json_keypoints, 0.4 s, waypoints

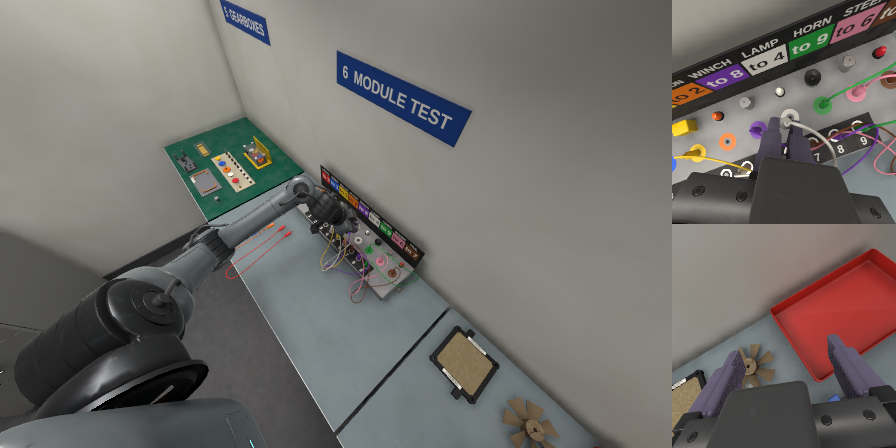R 454 -430 223, 68 -30 -67, -41 -91 0, 94. L 545 364 140, 52 -12 -85, -49 -85 -19, 11. Base. Head 50 55. Camera 206 56 800, 37 45 -82, 77 -64 0
{"right": {"points": [372.8, -393.9, 303.6, 477.2, -378.2, 223.0, 430.8, -482.4, 223.4]}, "left": {"points": [482.3, 378.3, 241.0, 537.0, 350.7, 136.7, 552.6, 377.4, 142.5]}, "base": [0.0, 0.0, 0.000], "head": [0.881, 0.956]}

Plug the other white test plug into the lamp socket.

{"right": {"points": [372.3, -394.5, 303.9, 476.6, -378.8, 223.2, 430.3, -482.9, 223.6]}, "left": {"points": [498.6, 373.6, 194.1, 552.0, 348.2, 89.2, 557.3, 367.5, 89.2]}, "base": [-0.1, -0.1, 0.000]}
